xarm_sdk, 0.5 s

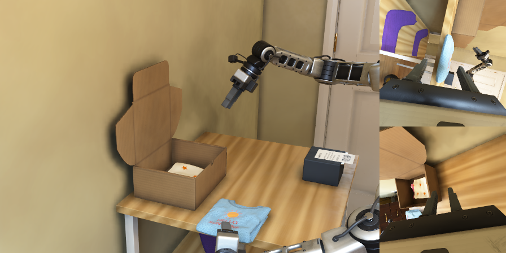R 569 -231 205, 52 21 -83, -17 -92 -34, 26. L 485 288 19, 19 -95 -24, -4 -25 97, 74. Base. Camera 337 1217 652, 23 -91 -34, -97 -24 0
right.set_servo_cartesian([568.5, -231.3, 204.9, -157.6, -26.2, -20.8])
right.set_gripper_position(201)
left.set_servo_cartesian([485.3, 288.4, 18.7, 104.1, -4.8, 10.4])
left.set_gripper_position(568)
base.move(0.0, 0.0, 0.0)

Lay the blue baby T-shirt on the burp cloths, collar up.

right.set_servo_cartesian([568.5, -231.3, 204.8, -157.6, -26.2, -20.8])
left.set_servo_cartesian([482.0, 276.2, 8.3, 99.2, -3.2, 10.0])
base.move(0.1, 0.0, 0.0)
